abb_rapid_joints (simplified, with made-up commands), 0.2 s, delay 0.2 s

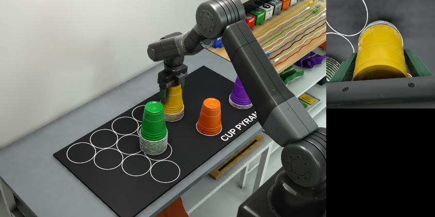R joints 8 66 59 0 55 -8, 686 -150 100, 0 0 -100, 0 -100 0, 82. Torso joints 533. Base. Camera -198 806 1143, 53 -55 -65, -70 -71 2
MoveAbsJ [7.7,66.2,58.8,0.2,55.2,-7.8], v10, fine, tool0;
g_MoveTo 81.5;
Set_torso [533.0];
Set_base [0.0,0.0,0.0];

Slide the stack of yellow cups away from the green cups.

MoveAbsJ [9.0,66.6,56.9,0.0,56.6,-9.0], v80, fine, tool0;
g_MoveTo 78.8;
